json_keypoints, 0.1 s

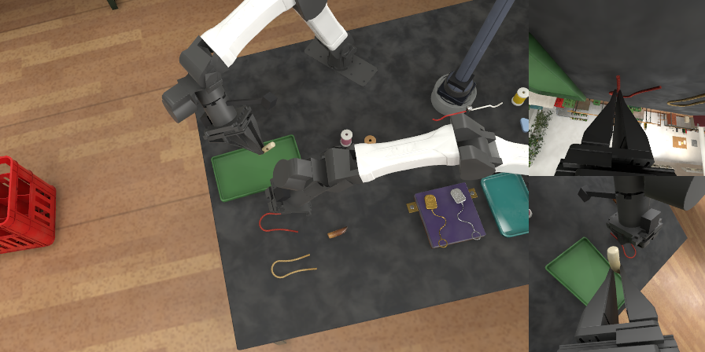R 440 -252 165, 20 59 -78, 83 32 45, 11. L 492 -155 21, 50 -42 -76, 64 77 -1, 3. Camera 719 114 1128, -22 -31 -93, -62 78 -11
{"right": {"points": [416.0, -323.2, 258.3, 427.2, -257.1, 157.6, 452.8, -247.4, 171.5]}, "left": {"points": [432.1, -104.7, 112.1, 499.6, -146.2, 21.3, 484.9, -164.0, 21.4]}}

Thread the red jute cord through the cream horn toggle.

{"right": {"points": [419.9, -311.2, 260.0, 432.0, -237.5, 165.1, 455.3, -229.8, 178.0]}, "left": {"points": [426.6, -88.2, 137.0, 495.4, -136.4, 50.6, 481.5, -153.9, 52.1]}}
